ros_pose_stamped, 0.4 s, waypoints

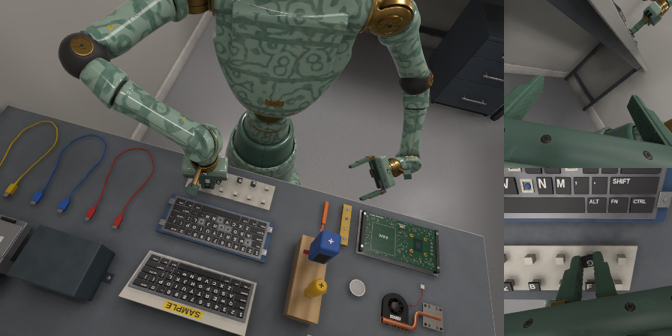R 417 -169 888, 1 0 -100, 4 -100 0, 15. L 281 331 747, 46 -88 -9, -74 -44 51, 110. Base. Camera 786 -64 1658, -49 2 -87, -8 99 7
right_pose: {position: {x: 0.4171, y: -0.1687, z: 0.8875}, orientation: {x: -1.000, y: -0.021, z: -0.005, w: 0.001}}
right_gripper: {position: 0.0152}
left_pose: {position: {x: 0.2810, y: 0.3306, z: 0.7474}, orientation: {x: 0.711, y: -0.202, z: 0.463, w: 0.489}}
left_gripper: {position: 0.1100}
base: {forward: 0.0000, left: 0.0000, turn_left: 0.000}

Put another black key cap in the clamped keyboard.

right_pose: {position: {x: 0.4503, y: -0.1530, z: 0.8989}, orientation: {x: -0.905, y: -0.426, z: -0.005, w: -0.002}}
right_gripper: {position: 0.0000}
left_pose: {position: {x: 0.2814, y: 0.3305, z: 0.7477}, orientation: {x: 0.710, y: -0.208, z: 0.461, w: 0.490}}
base: {forward: 0.0006, left: -0.0001, turn_left: 0.000}
